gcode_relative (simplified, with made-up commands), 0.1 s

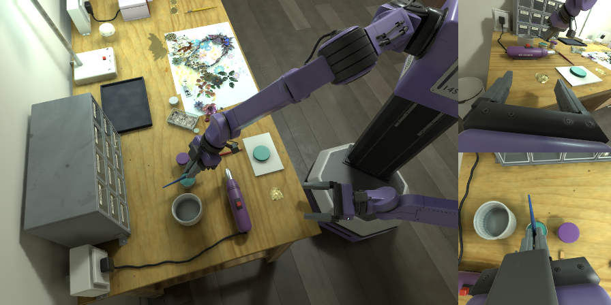R 568 -600 60, 51 -33 -80, -54 -84 0, 8. L 474 -248 51, 38 -90 -21, -92 -38 0, 84. Camera 823 -310 858, -41 -24 -88, -49 87 -1

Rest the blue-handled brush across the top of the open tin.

T1 G91 G1 X0.0 Y0.0 Z-3.1 A0.0 B0.0 C0.0 S0.0
